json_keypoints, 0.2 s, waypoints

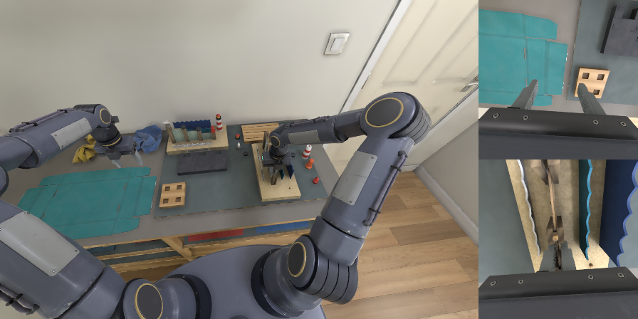R 454 -264 76, 0 0 -100, -14 -99 0, 9. L 544 300 190, 0 0 -100, -10 -99 0, 67. Base. Head -13 52. Camera 47 -17 746, 60 -14 -79, -22 -97 0
{"right": {"points": [453.6, -263.1, 195.7, 455.6, -249.5, 75.6, 451.7, -277.9, 75.7]}, "left": {"points": [544.0, 300.3, 310.1, 539.1, 256.4, 190.3, 548.1, 343.2, 189.9]}, "base": [0.0, 0.0, 0.000], "head": [-0.225, 0.908]}

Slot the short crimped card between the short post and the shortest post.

{"right": {"points": [453.2, -264.0, 195.3, 455.5, -248.0, 75.4, 451.6, -279.6, 75.3]}, "left": {"points": [542.9, 299.9, 310.1, 538.5, 255.9, 190.3, 547.9, 342.6, 189.9]}, "base": [0.1, 0.1, -0.001]}
